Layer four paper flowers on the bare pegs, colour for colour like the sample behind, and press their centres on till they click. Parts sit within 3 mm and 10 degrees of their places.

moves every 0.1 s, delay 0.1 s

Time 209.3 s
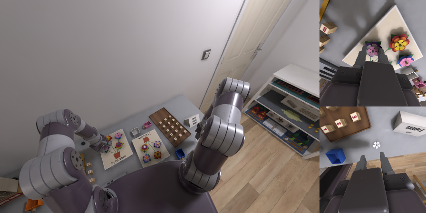C550 R577686339500600500586500550043e566563321 L408701324500600500541500591038e419579300 E483550

hold
R503506499500503500500 L499492499
R509519499500508500500 L499480499
R512529499500510500500 L496472491
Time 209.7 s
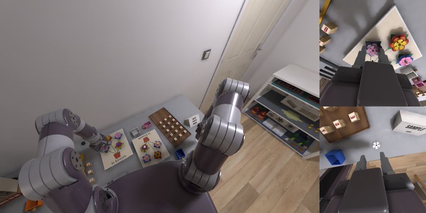C550 R579690339500600500589500545043e569567322 L408697324500600500541500591038e420576299 E483550

R511532499500511500500 L489471476
R508524499501509500500 L481478463
R503510498 L478489454
L477497449
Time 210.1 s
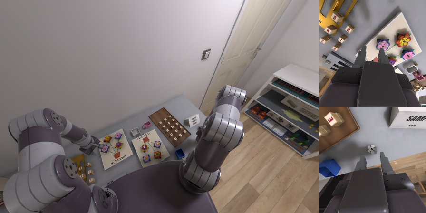C550 R582701339499600500594501535043e573576325 L400688310500600500541500591038e415566288 E483550

L478499448
L481499448
R500499500 L483499446
L485499445
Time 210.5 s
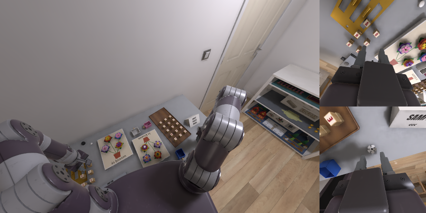C550 R582701340500600500594500535043e573576325 L392688289500600501541499591038e407563275 E483550

L487498445
L489498444
L491499444
L494499444
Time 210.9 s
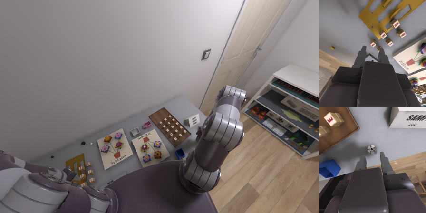C550 R582700340500600500594500535043e573576325 L386687266500600501541499591038e402562259 E483550

L496499443
L498499443
L501499443
L504499445
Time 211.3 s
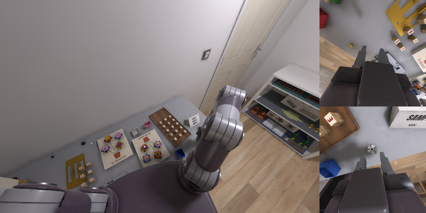C550 R582700340500600500594500535043e573576326 L385687242500600501541499591038e401561241 E483550

L506499448
L507499456
L507499467498500500500
R500500500 L505499478
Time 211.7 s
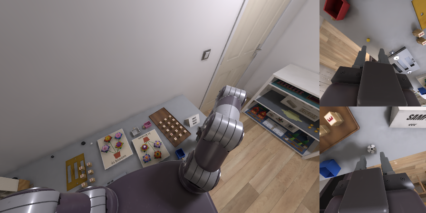C550 R582700340500600500594500535043e573576326 L387686224500600501541499591038e403561229 E483550

L503500490
hold
hold
hold
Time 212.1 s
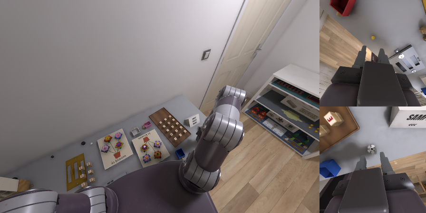C550 R582700340500600500594500535043e573576326 L388686221500600500541500591038e404561227 E483550

hold
hold
L500500500
hold
hold
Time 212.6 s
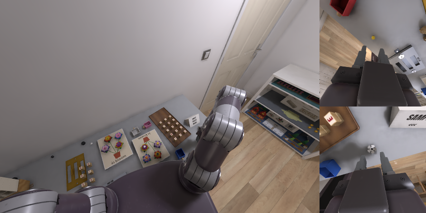C550 R582700340500600500594500535043e573576326 L388686221500600500541500591038e404561227 E483550

R499505502499506500500
R498510505499512500500
R498512506500514500500
R498513506500513500500
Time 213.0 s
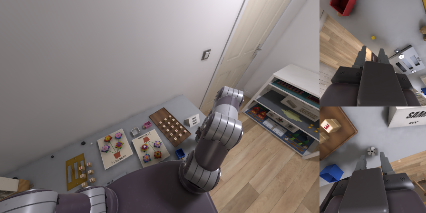C550 R581704342500600500598500521043e573579328 L388686221500600500541500591038e404561227 E483550

R499514503500508500500
R500514501
R500511499 L500500500
R500507499
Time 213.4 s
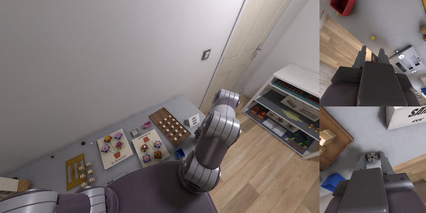C550 R581710342499600499599501514043e574585330 L388686221500600500541500591038e404561227 E483550

hold
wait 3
L500499500
R499500500
hold
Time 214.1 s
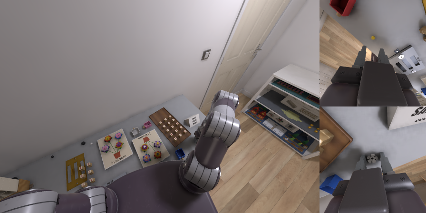C550 R581711342500600500599501514043e574586330 L388686222500600500541500591038e404561227 E483550

hold
hold
R500499500500501500484 L500500500500500500492
hold
hold
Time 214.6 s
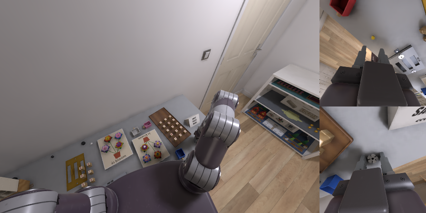C550 R581711342500600500599501513030e573586330 L388686222500600500541500591030e404561227 E483550

hold
R501495500 L500507499
R501487500 L500520500
R500477499e499491498 L499530500e489527496
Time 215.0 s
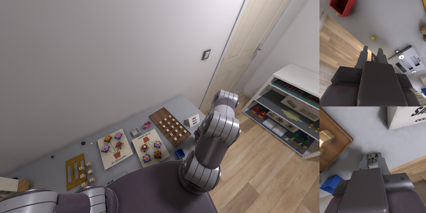C550 R581709342499600500599501513029e573583329 L387689221500600500541500591030e401565226 E483550

R499468499e499487499 L499532499e493531497
R499463500e498482498 L499524499e498523499
R500461500 L500511500e500511500
R501466500
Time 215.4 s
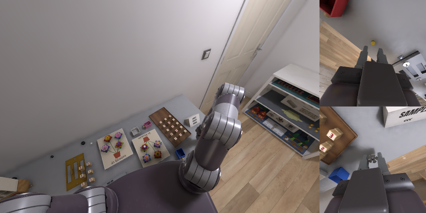C550 R581695342500600500599500513029e572569327 L388700222500600500541500591030e400574226 E483550

R501475500 L501499500
R500485500
hold
hold
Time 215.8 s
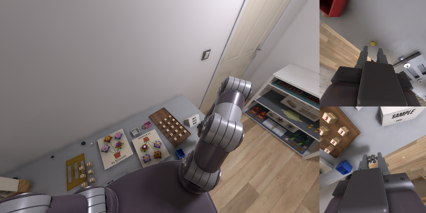C550 R581687342500600500599500513029e570564324 L388701222500600500541500591030e400575226 E483550

hold
hold
L497510501
Re500500501 L495521502e495521501
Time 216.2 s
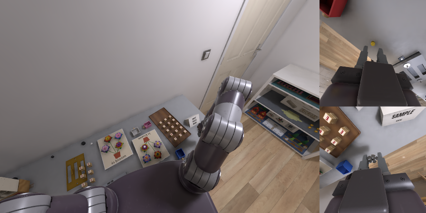C550 R581687342500600500599500513029e569564324 L387703222500600500541500591030e398577225 E483550

R500499500e500500502 L496521502e498521501
Re500500502 L499514501e500515500
Re501500502 L500509500e501510500
Re501500502 L501506500e502507500
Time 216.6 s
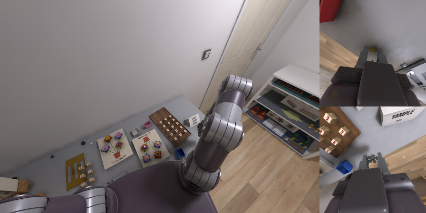C550 R581686342500600500599500513029e570563324 L386709222500600500541500591030e398583226 E483550

Le501503500
hold
L500500500
hold
L500500500500500500470
hold
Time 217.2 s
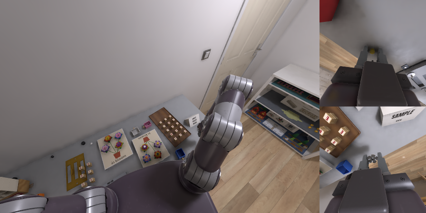C550 R581686342500600500599500513029e570563324 L386710222500600500541500591030e398584226 E483550

hold
hold
R498500500 L500497499
R488500501500499500500 L500487499
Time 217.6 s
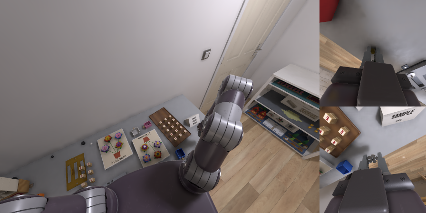C550 R581686343500600500599500513029e570563325 L386710222500600500541500591014e398584226 E483550

R476499503 L500475501
R464499505500498500500 L496462504
R455499506500498500500 L492456510
R451500506500498500500 L491463525
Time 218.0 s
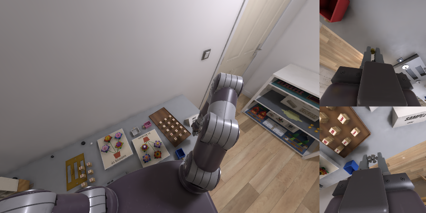C550 R566686345500600500599500516029e559562328 L384695224499600499541501591014e403571230 E483550

R450500506500497500500 L491475540
R449499506 L494486549
R449499506500498501500 L499494553
R449500506500497501500 L505498553502500500500
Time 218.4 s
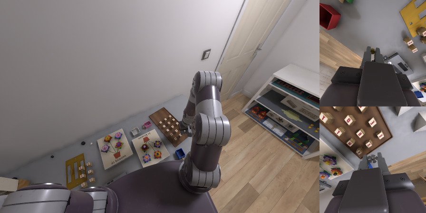C550 R544686348501600499598499519029e543561331 L382688243500600498541502591014e405564244 E483550

R450500506501497501500 L509499553
R450499506501498501500 L513499553
R450499506500498501500 L517498552
R450500506500498501500 L520498550
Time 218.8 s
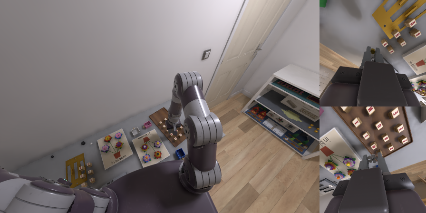C550 R522686351501600500597499523029e526563330 L388688266499600499541501591014e409564259 E483550

R450499506500498501500 L523499549
R453499505500497501500 L527499547
R457499504 L531498545
R466499504500499501500 L534498543
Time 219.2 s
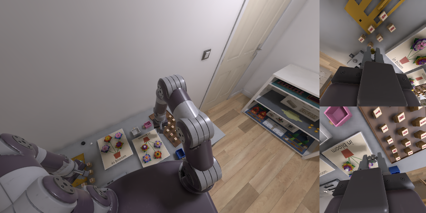C550 R502686353501600500597499526029e513565328 L399687286499600499541502591014e417563272 E483550

R475500503500499501500 L536498541
R486499502 L539499538
L542499536
R501499499 L545498533
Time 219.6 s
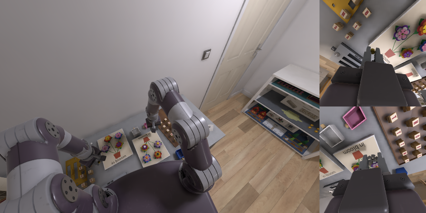C550 R495686355501600500596499527029e509566327 L415687302499600499541501591014e428563282 E483550

L547498530
L548499526
L549499523
L548498518
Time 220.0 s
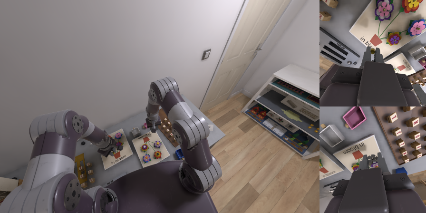C550 R495686354500600500596500527029e509566327 L435686313498600499541501591014e441564289 E483550

L545498511501500498500
L537499503
L526500498
L514500497
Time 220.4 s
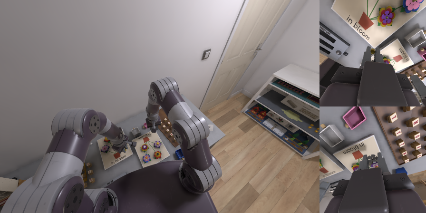C550 R495686354500600500596500527029e509566327 L450686316499600500541500591014e450563290 E483550

hold
L501499498
hold
B500501501
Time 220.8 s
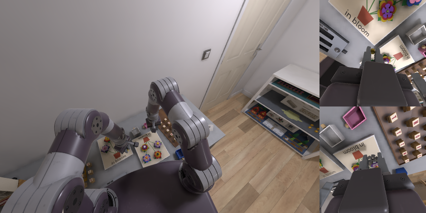C550 R495686354500600500596500527029e509566327 L452686315500600500541500591014e451563290 E483550

B503508507
B508520518
B513534530
L494501500 B517545540
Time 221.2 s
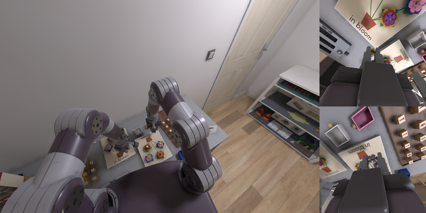C550 R493686355500600500596500527029e505567327 L450686315499600500541500591014e447563290 E483550

B520552546
B520554547
B518551544
B515542537
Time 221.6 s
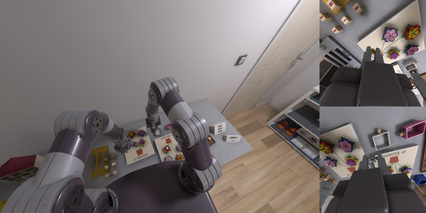C550 R496686354501600500596499527029e511566326 L452686315501600500541500591014e452563289 E483550

B512530528
B507516516
hold
hold
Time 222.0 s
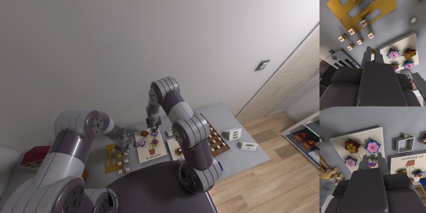C550 R496686354501600500596499527029e511566327 L453686315501600500541500591014e453563289 E483550

R502499499500500501500 L503499499500500501500
hold
hold
hold
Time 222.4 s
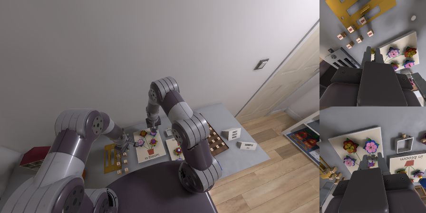C550 R494686354500600500596500527029e509566327 L452686315500600500541500591014e451563290 E483550

hold
L501499499
hold
hold
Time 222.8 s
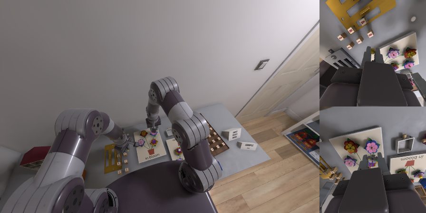C550 R495686354500600500596500527029e509566327 L452686315500600500541500591014e451563290 E483550

R500507506
R499513511500501500500
R500510508
hold
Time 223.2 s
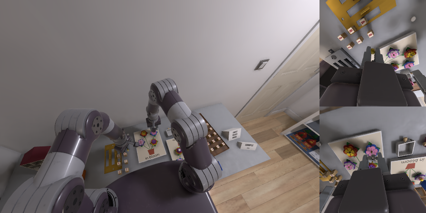C550 R495690358500600499597500526029e509571330 L452686315500600500541500591014e451563289 E483550

hold
hold
hold
hold
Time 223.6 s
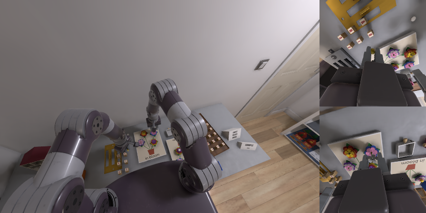C550 R495690358500600500597500526029e509571330 L452686315500600500541500591014e451563290 E483550

hold
hold
R500499499
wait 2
R499505497
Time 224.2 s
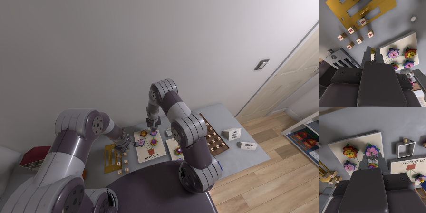C550 R495690358500600500597500526029e509571330 L452686315500600500541500591014e451563290 E483550

R498510495
R498511495
R499510496
R500507498
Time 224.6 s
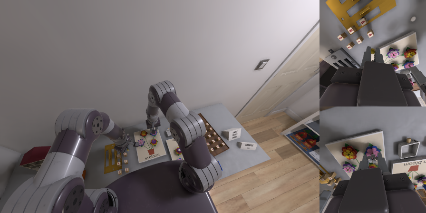C550 R494695356500600500597500526029e507574331 L452686315500600500541500591014e451563290 E483550

R500505499
hold
hold
hold
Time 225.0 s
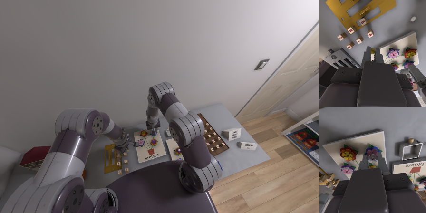C550 R494696356500600500597500526029e507575331 L452686315500600500541500591014e451563290 E483550

hold
R501500499
R501502500
R500503500
R500503499
R500505499
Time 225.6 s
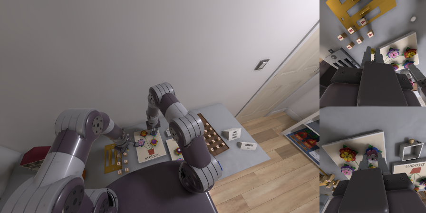C550 R494698356500600500597500526029e507577332 L452686315500600500541500591014e451563290 E483550

R500507499
hold
hold
R501499499
